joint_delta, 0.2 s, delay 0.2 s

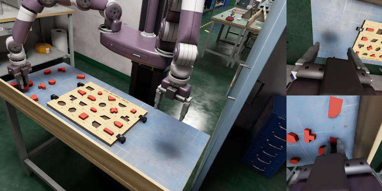R joints 26 72 2 77 0 29 -121, 486 -394 42, -1 0 -100, 100 9 -1, 19. L joints 32 25 14 110 0 30 -32, 372 380 235, 1 0 -100, 0 -100 0, 94. Torso joints 798. Base. Camera 953 564 682, -74 -39 -55, -54 83 15

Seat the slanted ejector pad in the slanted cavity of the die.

R433405543621501431572481 B500500500
